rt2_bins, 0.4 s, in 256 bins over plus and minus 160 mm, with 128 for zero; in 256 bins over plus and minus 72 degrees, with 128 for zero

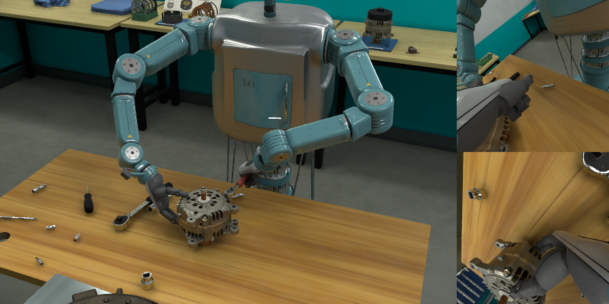R 572 -71 94, 12 99 0, 2 0 -100, 80, tips 20 -1 125, 22 94 125, 3 94 125. L 430 84 98, -11 10 -99, 23 97 7, 0, tips 54 -100 78, 24 -43 56, 5 -40 53. Base. Camera 1671 512 958, -81 -33 -48, -38 93 -1

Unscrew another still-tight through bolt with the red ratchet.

0 128 128 128 128 128 128 83 128 128 128 128 128 128 128 128 128 166 178 129 126 130 62 255 128 128 128 128 128 128 128 128 128 128 128 128
